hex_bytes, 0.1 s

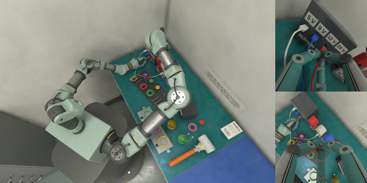R 89 717 637, 21 86 46, 74 17 -66, 8, tips 0 -14 146, 8 5 145, -11 7 146. L -24 1048 864, 79 20 58, 35 -92 -16, 2, tips 0 9 146, 7 -4 146, -8 -5 147. Base. Camera 1116, -7 88 46, 100 8 0

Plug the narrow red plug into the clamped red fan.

800800800800800800FFF8008008008008008008008008007F98098177F47FC7D9FFF800800800800800800800800800800800800
